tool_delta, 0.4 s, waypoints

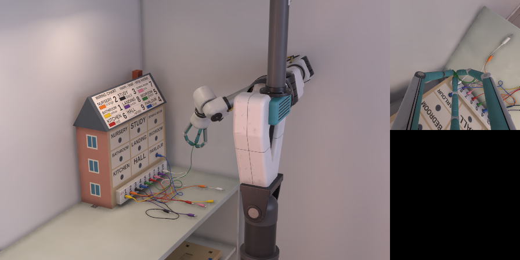R -4 833 2218, -14 84 53, -38 45 -81, 8, tips 0 -11 198, 9 5 199, -9 5 199. Base. Camera 1011, 0 33 94, 100 1 0

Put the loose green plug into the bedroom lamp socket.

R463513497519452432492t500502499i485496494m514498495 B500500500
